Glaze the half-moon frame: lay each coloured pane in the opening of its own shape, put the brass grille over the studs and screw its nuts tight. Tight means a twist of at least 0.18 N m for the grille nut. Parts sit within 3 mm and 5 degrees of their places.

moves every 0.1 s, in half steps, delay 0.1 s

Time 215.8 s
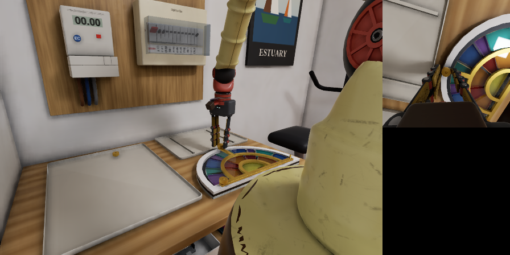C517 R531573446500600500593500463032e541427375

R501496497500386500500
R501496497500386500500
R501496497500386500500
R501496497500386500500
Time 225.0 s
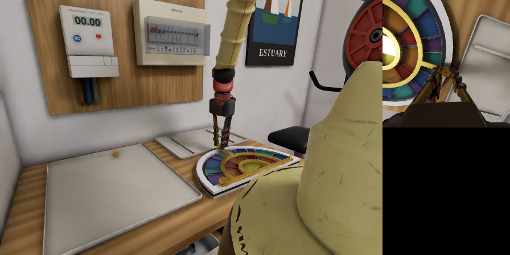C517 R531573447500600500420500560023e541427375

hold
R502496495500544500500
R502496495500588500500
R502496495500610500500
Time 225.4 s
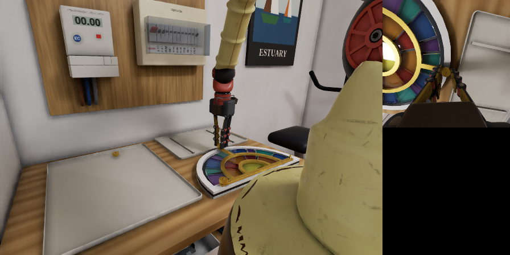C517 R531573447500600500449500586023e541427375

R501496493500612500500
R501496493500612500500
R501496493500612500500
R501496493502612499500
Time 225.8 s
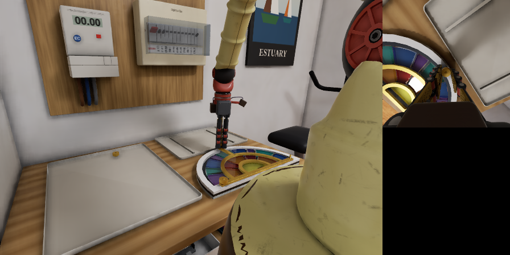C517 R531573447500600500516500599023e541427375

R499496494502612499500
R499496494500612500500
R499496494501612502500
R499496494501612502500
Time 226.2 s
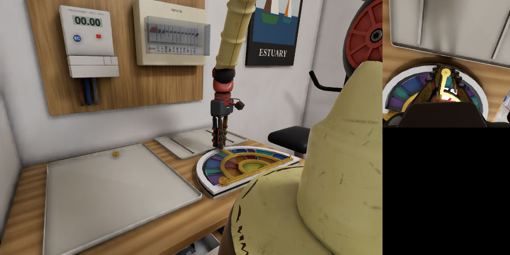C517 R531573447500600500581500558023e541427375

R499496494500612500500
R499496494500612500500
R499496494500612500500
R499496494500612500500
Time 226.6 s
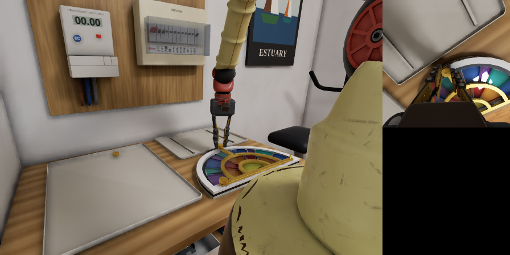C517 R531573447501600500596499473023e541427375

R500496496501612502500
R498496496501612502500
R498496496501612502500
R498496496501612502500
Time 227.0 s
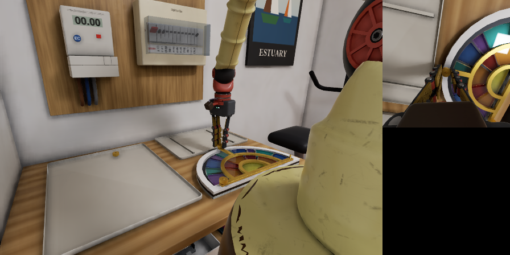C517 R531573446501600500550500413023e541427375

R498496496501612502500
R501496497500614500500
R503496496500612500500
R502496495500612500500
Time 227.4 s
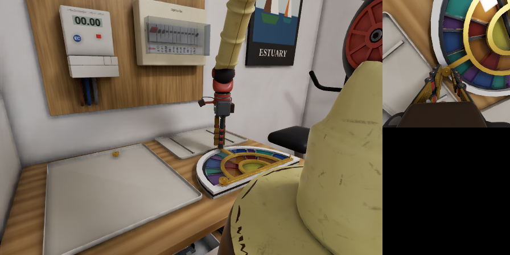C517 R531573447500600500474500403023e541427375

R502496495500614500500
R502496495500616500500
R500496496500606500508
R500496496500568500500
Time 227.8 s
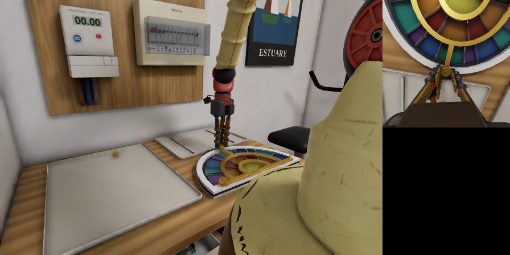C517 R531573447500600500415500447023e541427375

R502496495500530500500
hold
R501496497
hold
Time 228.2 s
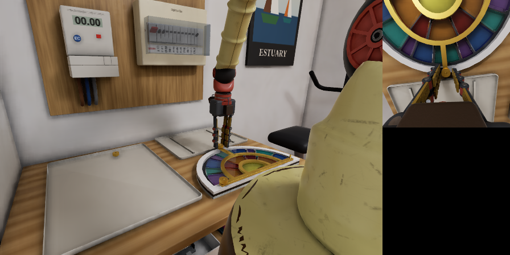C517 R531573446500600500412500453032e541427375

hold
hold
hold
R486480496502488499508
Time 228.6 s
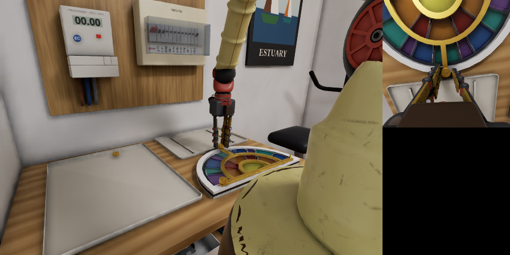C517 R531573446500600500412500452032e541427375

R467466493503472501500
R434468490504446500500
R396476488507422501500
R376488485509406500500
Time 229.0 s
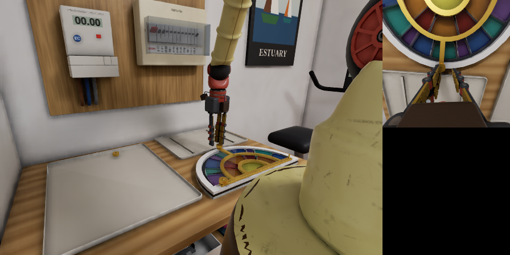C517 R519569445500600503434502425036e535423371

R381500485509402500500
R387502488510402497500
R387500488510402497500
R383500485509402495500
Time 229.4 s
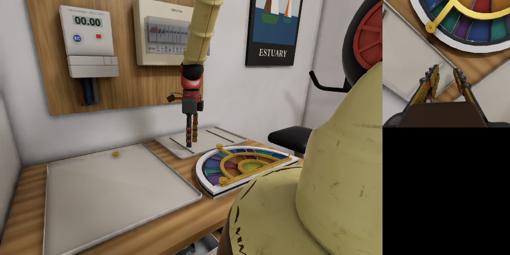C517 R491569442498600509507509401040e523424368

R382500484511402494500
R382500484512402493500
R383498485512402493500
R383498485513404491500
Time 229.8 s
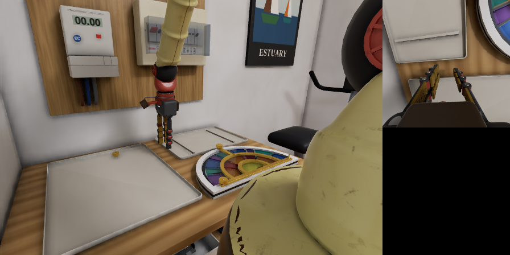C517 R470570440495599514564514425040e511427365

R382500486514404488500
R382500486514404488500
R383500485515404485500
R388500485515408485500
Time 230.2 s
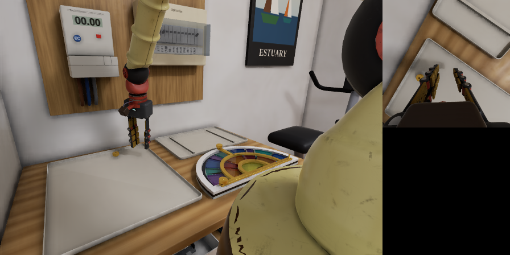C517 R445571437494598520598510485040e498432362

R395500486513416486500
R422506490510436490500
R449510493508456494500
R478506496505478497500
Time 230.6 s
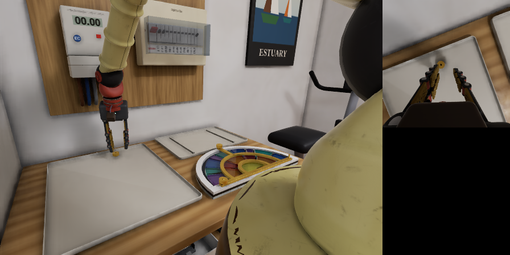C517 R427573435492597523594500533040e490437360

hold
hold
hold
hold
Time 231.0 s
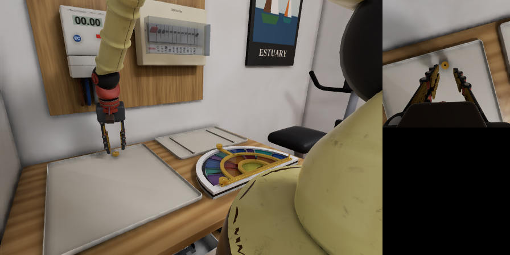C517 R426573435491597524593500536040e489437360

hold
R502498499
R503498501
hold
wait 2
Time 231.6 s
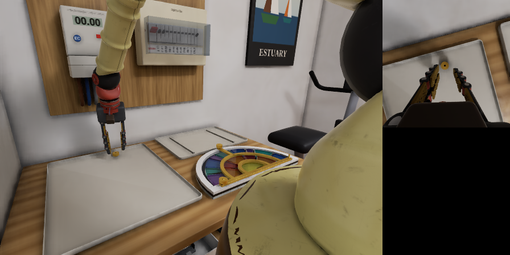C517 R427573435491597524593500536040e489438360

R498504505
R493514513500502500500
R490520515500504500500
R491516514500504500500
R495510507
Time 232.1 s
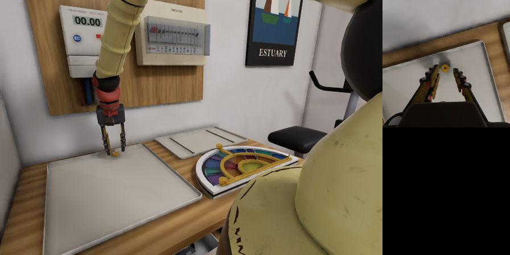C517 R425577438492597524594499534040e487443362

R499504503501502502479
R501504497
R504504498500500500475
R502504499
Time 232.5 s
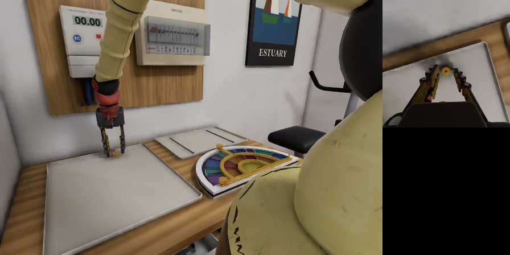C517 R424579438492597524594500533040e487444363

hold
hold
hold
hold
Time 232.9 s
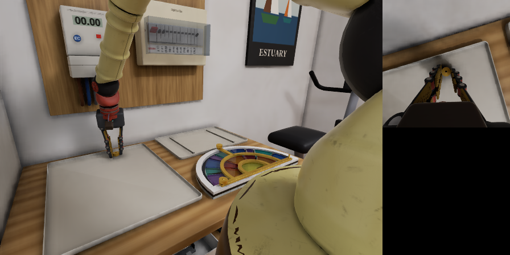C517 R424580439492597524594500533024e486444363

hold
hold
R503492496
R508478489
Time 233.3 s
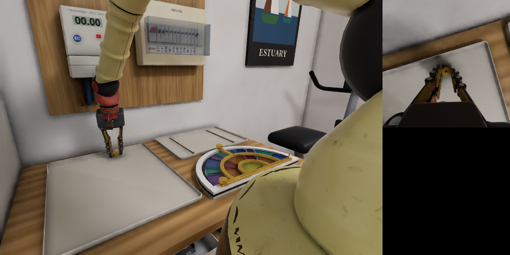C517 R424579439492597524594500533023e487444363

R514460479
R521446468
R534444461500496500500
R561458470498484496500
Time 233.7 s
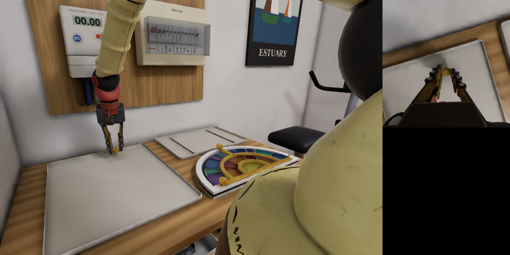C517 R429570433491596525594500534023e491434358

R590474481494472494500
R616486492494462492500
R629492499494456492500
R634494501494452492500
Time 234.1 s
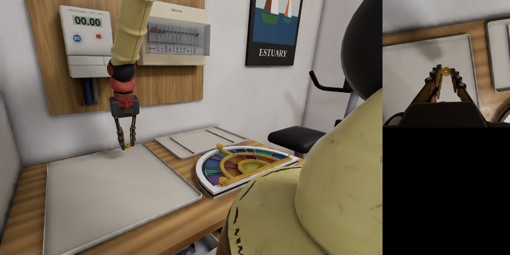C517 R447567431490597521585498553023e503424358

R635494498494450492500
R634494496494450492500
R632494497494452494500
R632494497494452494500
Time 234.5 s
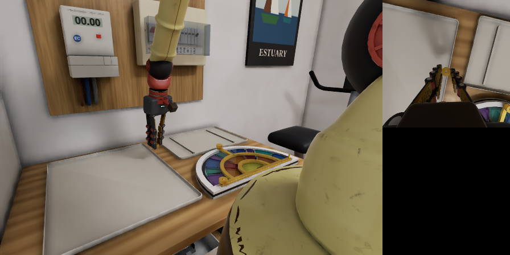C517 R474566431488598513561497579023e518419360

R634494496495450496500
R634492496495450496500
R632492497496452497500
R632494493496452497500
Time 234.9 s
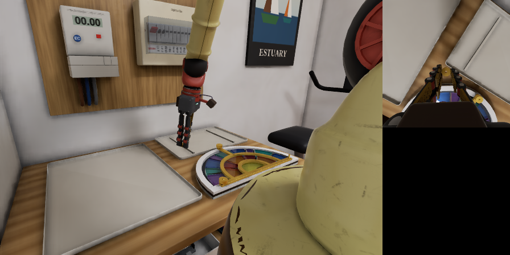C517 R502565431487599505529499596023e533416362

R631496491496452500500
R631496491496452500500
R633496490496452500500
R634496487498452501500
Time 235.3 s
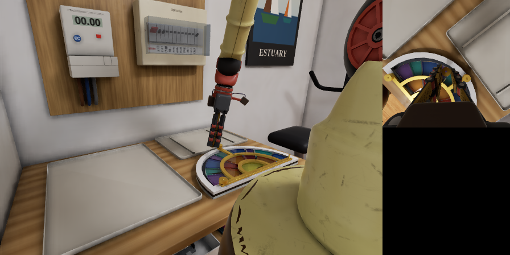C517 R529565430485599498495502600023e548416364

R633498486496454502500
R633498486497454504500
R633498486497454504500
R633498486497454504500
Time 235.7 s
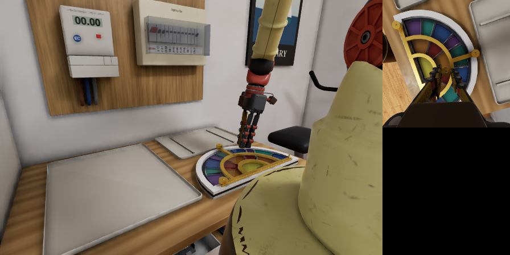C517 R560565427483598490459502591023e562418365

R631498486497454504500
R625498488498456505500
R614500489498460505500
R587508489497470504500
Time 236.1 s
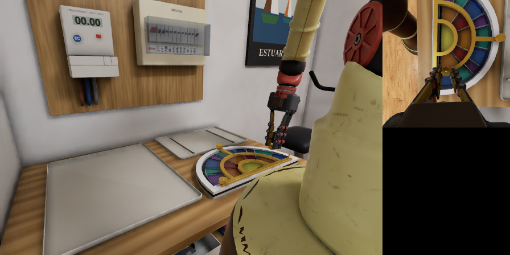C517 R586565425482597483433500574023e576422367

R557512492499480503500
R528508497500488500500
hold
hold
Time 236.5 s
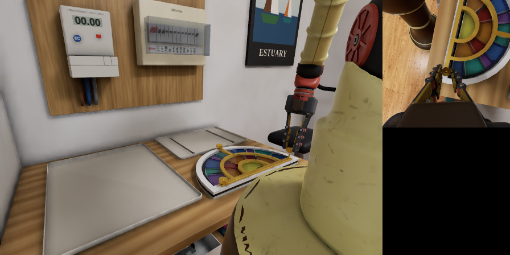C517 R593567425483597481426500567023e580425368

R501496497
hold
R501502497
R499506498
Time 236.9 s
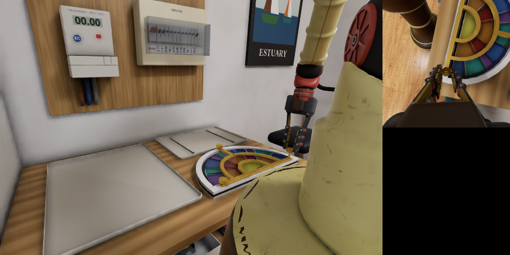C517 R593567425483597481426500567023e580425368

R499508498
R501506497
R500506496
R500510496
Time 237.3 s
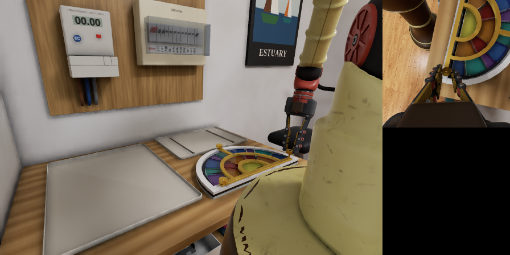C517 R593569425483597481426500567023e580426369

R500514496
R500518496
R499520494
hold
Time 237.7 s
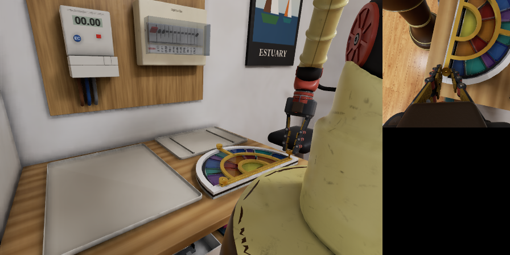C517 R594569425483597481426500567023e581427370

hold
hold
R495500491
R495490491
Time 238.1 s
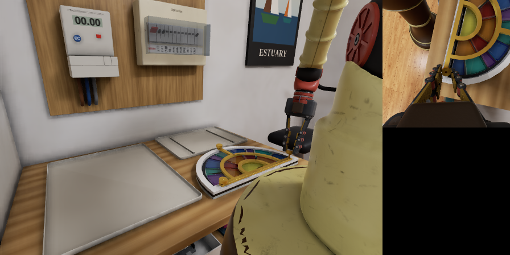C517 R594570425483597481426500567023e580427370

R496486493
hold
hold
hold
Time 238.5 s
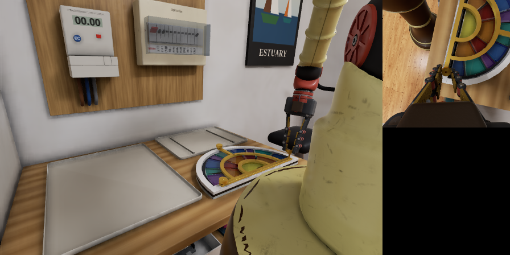C517 R593568425483597481426500567023e580425369

R503500496
R501502497
R501504497
R499506498
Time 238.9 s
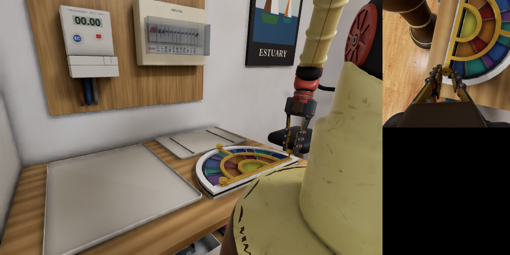C517 R593569425483597481426500567023e580426369

R500508496
R499512494
R497512495
R497512495
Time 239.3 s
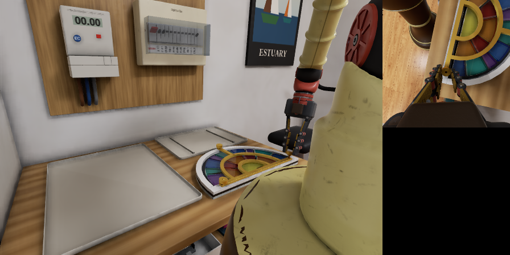C517 R593571425483597481426500567023e580427370

hold
hold
hold
hold
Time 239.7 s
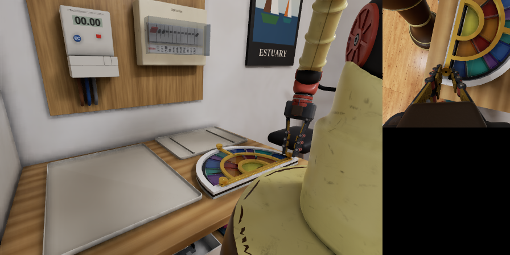C517 R593572425483597481426500567023e580428370

R501502497500500500515
R501502497500500500511
hold
hold
hold
